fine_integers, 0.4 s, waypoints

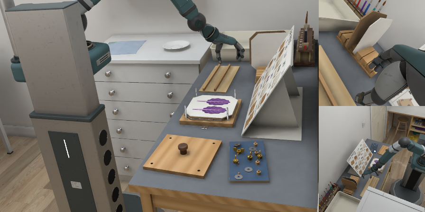R 394 -525 114, 14 -5 -99, 39 -91 10, 63, tips 15 8 124, 21 84 125, 4 89 125. Base. Camera -1193 -856 711, 82 36 -44, 34 -93 -12
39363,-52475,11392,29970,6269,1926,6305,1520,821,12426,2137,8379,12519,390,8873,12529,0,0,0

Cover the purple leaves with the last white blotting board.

40850,-52145,12019,27645,9073,98,2841,1519,2594,12429,2137,6445,12514,392,6929,12532,7,0,0
